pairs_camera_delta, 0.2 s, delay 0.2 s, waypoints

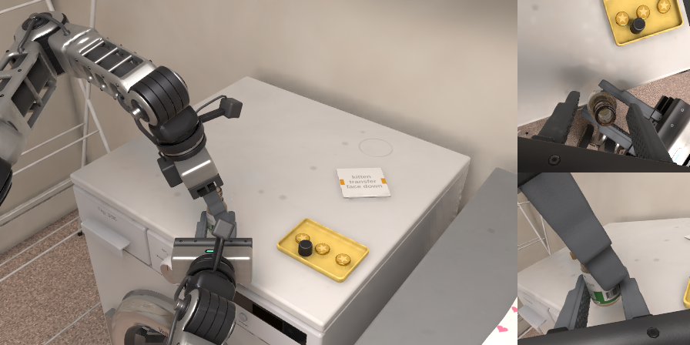R -64 75 899, 1 -52 86, 100 0 -1, 30. L -66 49 874, 30 70 65, 35 55 -76, 54. Camera 667, 0 -81 -59

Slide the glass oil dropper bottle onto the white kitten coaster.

R: position x=+0 y=+0 z=+0 rotation rx=-0.1 ry=-0.2 rz=-0.1 grip=-11 | L: position x=+2 y=+4 z=+4 rotation rx=-0.1 ry=-0.4 rz=-0.4 grip=-3
